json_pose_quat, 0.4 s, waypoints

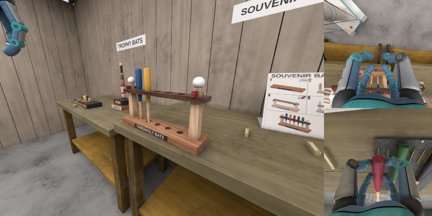R 273 -713 80, -7 12 -99, -99 8 8, 38, tips 0 -26 123, 27 0 123, 0 25 123, -25 0 123. L 466 232 290, 3 -1 -100, -1 100 -1, 28, tips 0 20 123, 21 0 123, 0 -21 123, -21 0 123. Base. Head -12 15. Camera 169 -20 236, 94 -20 -26, -21 -98 0
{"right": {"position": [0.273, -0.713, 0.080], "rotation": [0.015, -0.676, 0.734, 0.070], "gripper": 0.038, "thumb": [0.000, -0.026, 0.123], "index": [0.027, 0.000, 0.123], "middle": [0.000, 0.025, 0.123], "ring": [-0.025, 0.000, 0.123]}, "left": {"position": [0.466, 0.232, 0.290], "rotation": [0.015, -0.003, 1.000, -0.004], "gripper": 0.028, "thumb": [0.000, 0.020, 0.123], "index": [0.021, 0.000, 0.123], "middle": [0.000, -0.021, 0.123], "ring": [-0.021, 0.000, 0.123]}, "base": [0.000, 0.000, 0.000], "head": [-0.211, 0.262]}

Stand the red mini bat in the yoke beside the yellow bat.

{"right": {"position": [0.318, -0.601, 0.164], "rotation": [0.061, -0.704, 0.706, -0.046], "gripper": 0.023, "thumb": [0.000, -0.015, 0.119], "index": [0.011, 0.000, 0.117], "middle": [0.000, 0.010, 0.117], "ring": [-0.010, 0.000, 0.117]}, "left": {"position": [0.465, 0.233, 0.290], "index": [0.020, 0.000, 0.123]}}
